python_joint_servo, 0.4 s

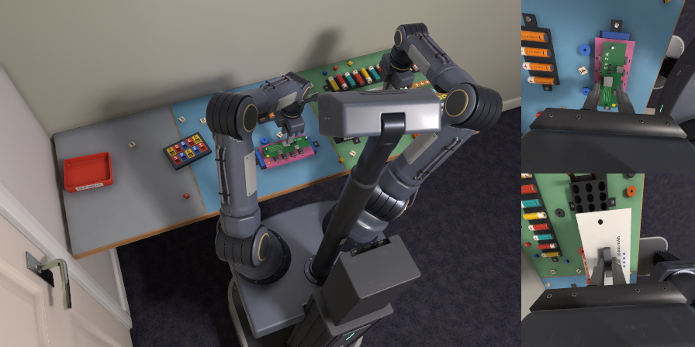R joints 45 3 31 97 -22 77 -100, 372 -382 197, 0 0 -100, -100 0 0, 13. L joints -37 41 7 94 -22 61 -33, 389 -63 93, 0 0 -100, -100 0 0, 30. Torso joints 429. Base. Camera -326 335 1202, 47 -21 -86, -35 -94 4
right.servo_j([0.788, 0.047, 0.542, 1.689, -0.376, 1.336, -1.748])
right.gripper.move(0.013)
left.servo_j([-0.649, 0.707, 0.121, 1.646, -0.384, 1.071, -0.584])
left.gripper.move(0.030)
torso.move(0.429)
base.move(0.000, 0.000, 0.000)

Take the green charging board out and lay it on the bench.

right.gripper.move(0.000)
left.servo_j([-0.638, 0.760, 0.105, 1.686, -0.408, 0.979, -0.567])
